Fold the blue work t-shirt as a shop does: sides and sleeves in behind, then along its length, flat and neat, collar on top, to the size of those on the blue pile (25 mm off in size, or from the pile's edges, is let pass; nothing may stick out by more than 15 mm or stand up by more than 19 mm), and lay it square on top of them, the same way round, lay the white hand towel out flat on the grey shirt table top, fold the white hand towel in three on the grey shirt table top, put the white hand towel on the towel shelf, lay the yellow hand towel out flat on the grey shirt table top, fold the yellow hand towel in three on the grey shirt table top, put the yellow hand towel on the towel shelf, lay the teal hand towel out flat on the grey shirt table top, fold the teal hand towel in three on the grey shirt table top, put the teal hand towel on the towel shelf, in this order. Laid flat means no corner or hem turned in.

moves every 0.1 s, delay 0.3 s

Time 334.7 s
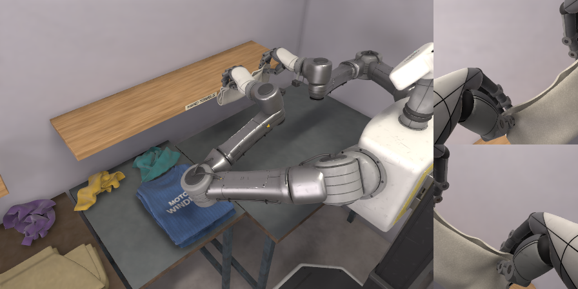C543 R548665542451572548450431552003t518544632i524563636m507565636r489557632e655670554 L515665515462572558539569439002t518455632i525437635m506436636r489442632e491690415

R499490500501500501500t501516493 L500491500t501484493
R501495499t501516494 Lt501484493
Rt501516494 L501498499t501484493
R501499499t501516494 Lt501483493
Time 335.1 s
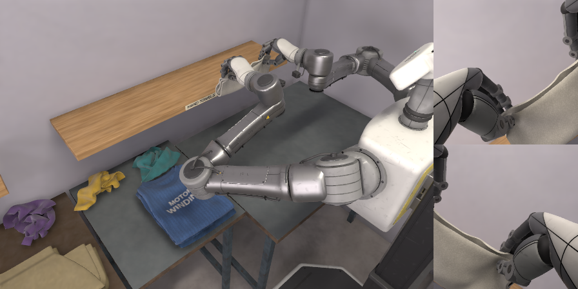C543 R547658543450571549451430551003t518545632i524563636m507565636r489557632e654666555 L514658516462571559538570440002t518455632i525437635m506436636r489442632e490687417

Rt501516493 Lt501483493
Rt501516493m499491496 Lt501483493
Rt501516493 Lt501484493
Rt501516493 Lt501484493
Rt501517493 Lt501483493
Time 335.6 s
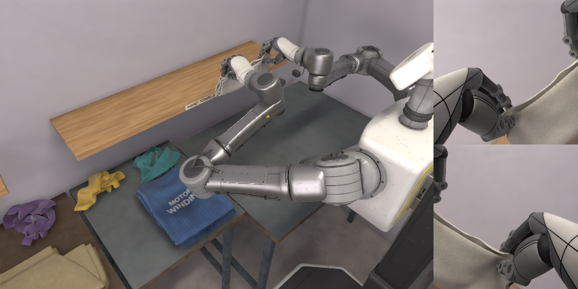C543 R547658543450571550451429551003t518545632i524563636m507565636r489557632e654666555 L514658516462571559538570440002t518455632i525437635m506436636r489442632e490687417

Rt501517494 Lt501483493
Rt501517494 Lt501484493 B500503500
Rt501517493 Lt501484493 B500511500
Rt501517493r500499500 Lt501483493 B500522500
Rt501517493 Lt501483493 B500534500
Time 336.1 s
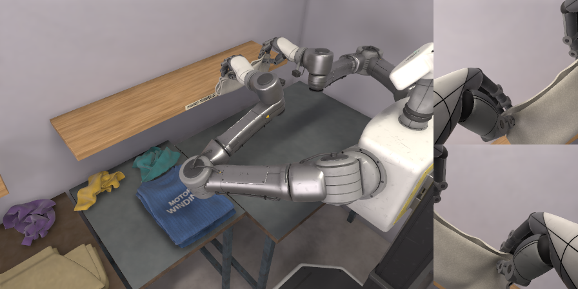C543 R547658543450571550451429551003t518545632i525563636m506565636r489557632e654666555 L514658516462571559538570440002t518455632i525437635m506436636r489442632e490687417

Rt501517493 Lt501484493 B500545500
Rt501517493 Lt501484493 B500555500
Rt501517493 Lt501483493 B500562500
Rt501517493 Lt501483493 B500567500
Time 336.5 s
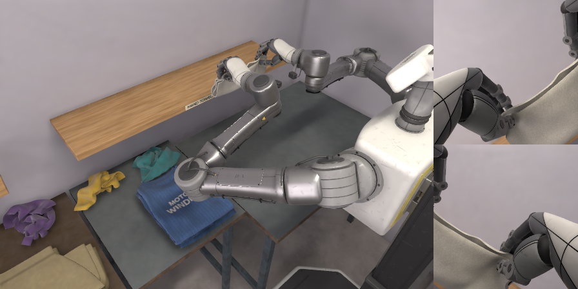C543 R540658537449571549451429551003t518545633i525563636m506565636r489556632e644666547 L507658510461571559538570440002t518455632i525437635m506436636r489442632e480687408

Rt501517493 Lt501484493 B500569500
Rt501517493 Lt501484493 B500569499
Rt501517493 Lt501483493 B500567500
Rt501517493 Lt501483493 B500563500
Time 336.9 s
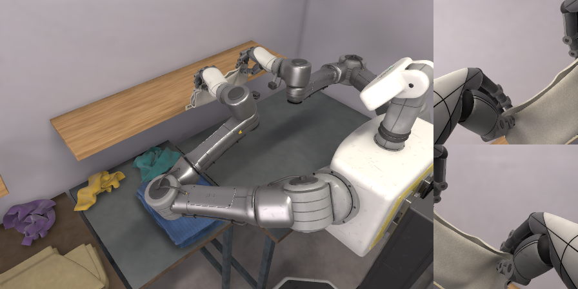C543 R519658520450571550451429551003t518545633i525563636m506565636r489556632e624666530 L486658493462571559538570440002t518455632i525437635m506436636r489442632e459687392

Rt501517493 Lt501484493 B500556500
Rt501517493 Lt501484493 B500547500
Rt501517493 Lt501484493 B500537500
Rt501517493 Lt501483493 B500525500
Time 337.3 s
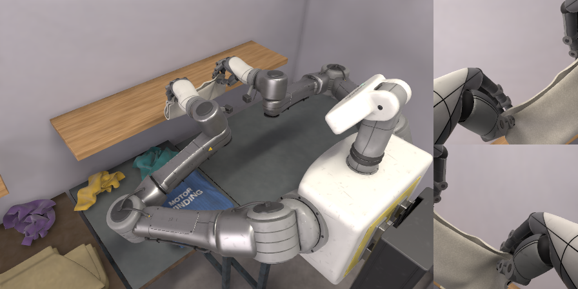C543 R498658503450571550451429551003t518545633i525563636m506565636r489556632e604666513 L465658476462571559538570440002t518455632i525437635m506436636r489442632e439687375

Rt501517493 Lt501483493 B500513500
Rt501517493 Lt501484493 B502508500
Rt501517493 Lt501484493 B508514500
Rt501517493 Lt501484493 B515527499
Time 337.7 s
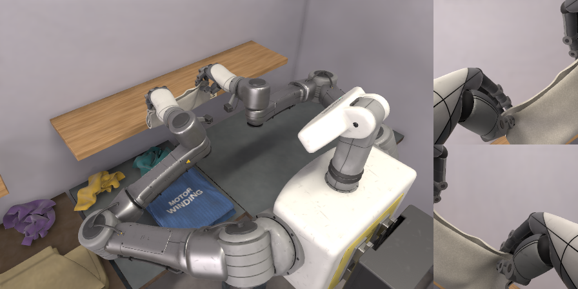C543 R487658494450571550451429551003t518545633i525563636m506565636r489556632e595666506 L454658467462571559538570440002t518455632i525437635m506436636r489442632e431687368

Rt501517493 Lt501483493 B522539499
Rt501517493 Lt501483493 B526548499
Rt501517493 Lt501484493 B529554499
Rt501517493 Lt501484493 B530555499
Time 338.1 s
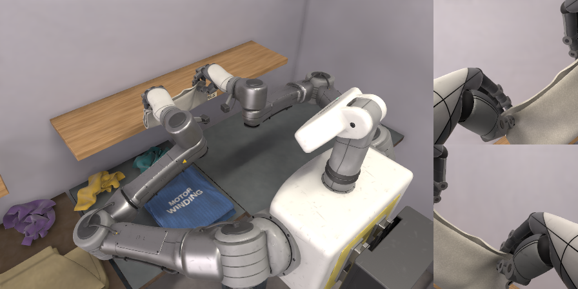C543 R482658494449571550452429551003t518545633i525563636m506565636r489556632e584666504 L449658467461571559537571440002t518455632i525437635m506436636r489442632e420687366

Rt501517493 Lt501484493 B529552499
Rt501517493 Lt501483493 B525545499
Rt501517493 Lt501483493 B520536499
Rt501517493 Lt501484493 B513524500
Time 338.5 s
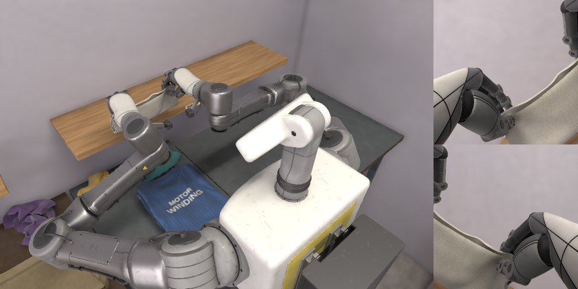C543 R455658488450571550451429551003t518545633i525563636m506565636r489556632e560666499 L422658461462571559538570440002t518455632i525437635m506436636r489442632e395687362

Rt501517493 Lt501484493 B506511500
Rt501517493 Lt501484493
Rt501517493 Lt501483493
Rt501517493 Lt501483493
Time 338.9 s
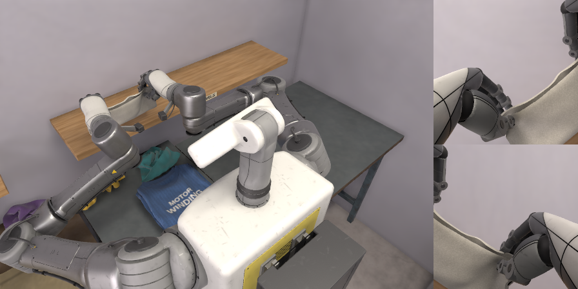C543 R440658485450571550451429551003t518545633i525563636m506565636r489556632e549666497 L407659459463571560538570440002t518455632i525437635m506436636r489442632e383687360

Rt501517493 Lt501484493
Rt501517493 Lt501484493
Rt501517493 Lt501484493
Rt501517493 Lt501483493
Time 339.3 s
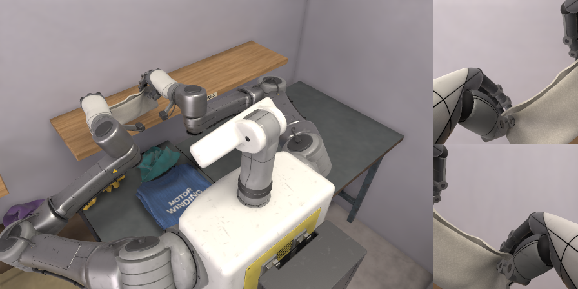C543 R442658486450571550452429551003t518545633i525563636m506565636r489556632e549666497 L409658459462571559537571440002t518455632i525437635m506436636r489442632e383687360

Rt501517493 Lt501483493
Rt501517493 Lt501484493
R501499499t501517493 Lt501484493
Rt501517493 Lt501484493
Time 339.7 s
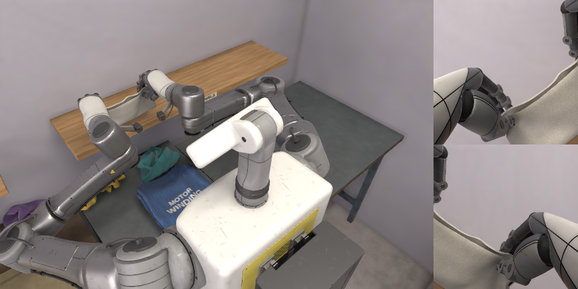C543 R441658486450571550451429551003t518545633i525563636m506565636r489556632e548666497 L408658459462571559538570440002t518455632i525437635m506436636r489442632e383687360

R499499501t501517493 L499500501t501483493
R497499504t501517493 L496500504t501483493
R492498510t501517493 L491499510t501484493
R485498518t501517493 L485498518t501484493
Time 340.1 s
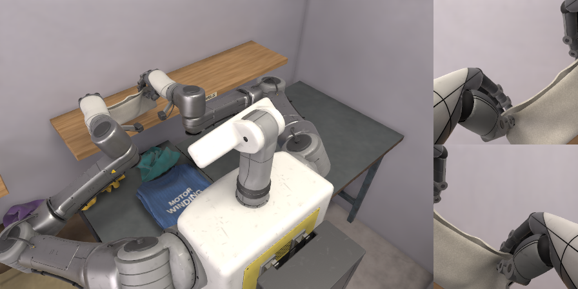C543 R441658486450571550451429551003t518545633i525563636m506565636r489556632e549666497 L408658459462571559538570440002t518455632i525437635m506436636r489442632e383687360

R480499525t501517493e497499500 L480499524t501484493
R477501529t501517493e496499500 L477501527t501483493
R477501530t501517493e494500499 L477501527t501483493
R478500529t501517493e493501499 L477501528t501484493
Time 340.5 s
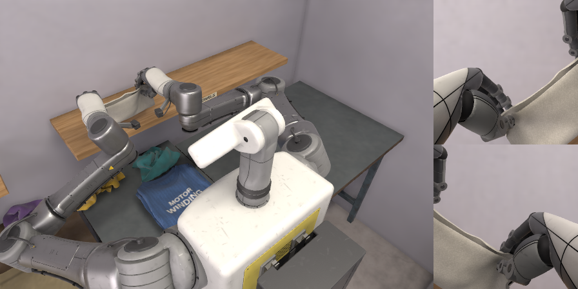C543 R436658491450571550451430551003t518545633i525563636m506565636r489556632e547666497 L403658465462571559538570439002t518455632i525437635m506436636r489442632e384686361

R479500528t501517493e490501498 L478501527t501484493
R478501527t501517493e488502498 L479502526t501483493
R477503527t501517493e486503497 L478503525t501483493
R477508526t501517493e486506497 L477506525t501484493
